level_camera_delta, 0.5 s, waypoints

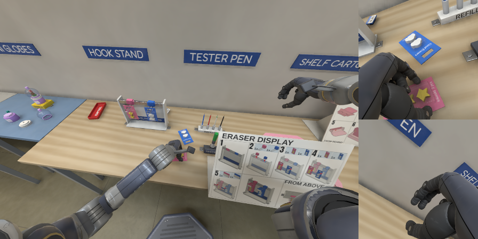R 405 277 374, 5 94 33, 15 -33 93, 27, tips 16 26 124, 23 67 126, 7 67 125, -10 40 66, -21 39 59. L 10 581 314, 30 95 1, 4 0 -100, 26, tips 15 -18 124, 15 -75 126, 7 -43 74, -10 -40 66, -21 -39 60. Base. Camera 597, 0 71 70, 100 0 0

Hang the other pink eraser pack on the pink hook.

R500500500500500500499t500499500i500500500m500500500r500500500l499500500 L500500500500500500485t501489498i502513497m500500497r500500497l501500497 B500500500
